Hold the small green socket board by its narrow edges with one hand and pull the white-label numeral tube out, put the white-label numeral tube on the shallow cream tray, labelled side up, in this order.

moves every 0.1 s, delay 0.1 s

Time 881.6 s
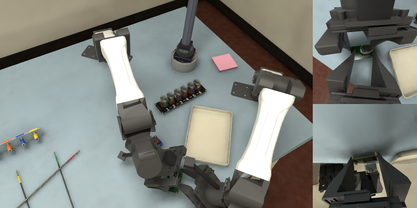C552 R507696332563576484526500597059 L511689334443571541560501580043

L491500505498500500500
L491496504498500501500
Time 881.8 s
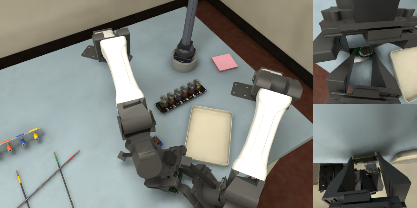C552 R507696332563576484526500597059 L510691335443571542560501580043

L493494503
hold
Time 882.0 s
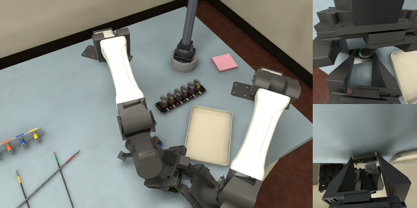C552 R507696332563576484526500597059 L509691336443571542560501580043

hold
hold
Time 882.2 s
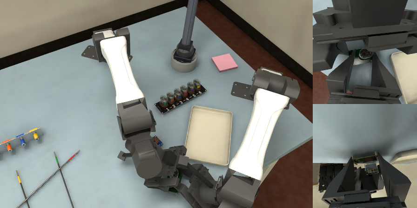C552 R507696332563576484526500597059 L509691336443571542560501580043

L497491501498500501482
hold
